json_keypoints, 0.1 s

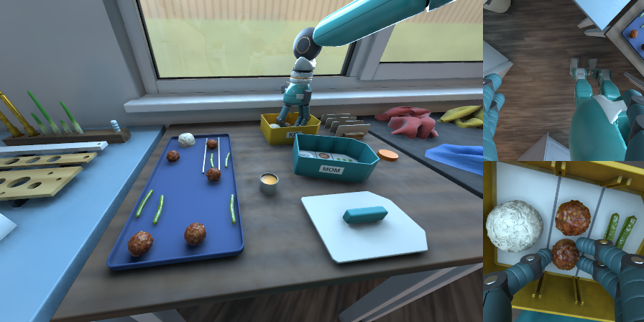R 403 -544 32, 0 1 -100, -37 -93 -1, 24, tips 0 -20 145, 12 21 146, -12 21 146. L 298 239 425, 0 0 -100, 0 -100 0, 126, tips 0 75 145, 12 -74 147, -12 -74 147. Base. Head -46 36. Camera 169 -63 265, 57 -58 -58, -72 -70 0
{"right": {"points": [402.7, -545.3, 151.7, 411.5, -524.1, 31.9, 395.1, -564.9, 31.6], "thumb": [0.0, -20.1, 145.1], "index": [11.5, 21.1, 146.3], "middle": [-11.5, 20.8, 146.4]}, "left": {"points": [297.8, 238.7, 544.7, 298.0, 165.8, 424.6, 298.1, 311.9, 424.8], "thumb": [0.0, 75.1, 145.4], "index": [11.5, -74.1, 146.5], "middle": [-11.5, -74.1, 146.5]}, "base": [0.0, 0.0, 0.000], "head": [-0.799, 0.622]}

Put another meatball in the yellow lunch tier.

{"right": {"points": [402.5, -545.1, 151.3, 411.5, -523.0, 31.5, 394.5, -565.7, 31.1], "thumb": [0.0, -21.6, 145.1], "index": [11.5, 23.2, 146.3], "middle": [-11.5, 22.9, 146.4]}, "left": {"points": [298.0, 238.8, 544.3, 298.2, 165.9, 424.2, 298.2, 312.0, 424.4]}, "base": [-0.3, 0.0, 0.000]}
